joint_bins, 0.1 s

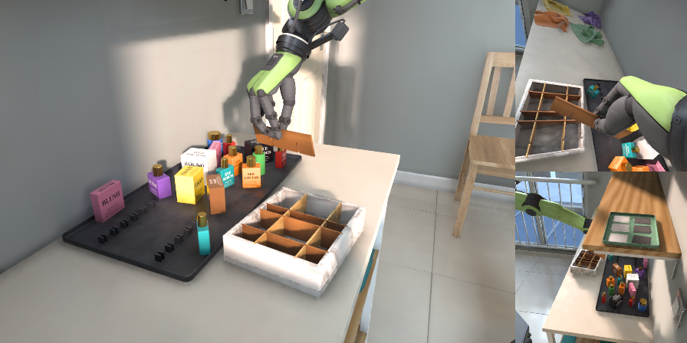R joints -59 79 29 41 120, 126 -798 970, 1 12 -99, 70 -70 -8, 0, tips 15 39 123, 24 51 126, 6 54 125, -10 43 56. Torso joints 811. Base. Camera 778 -659 1189, -88 -24 -41, -26 97 -1

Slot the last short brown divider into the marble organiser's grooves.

128 128 128 128 128 0 128 128 128 128 128 128 128 128 128 128 128 128 128 104 128 137
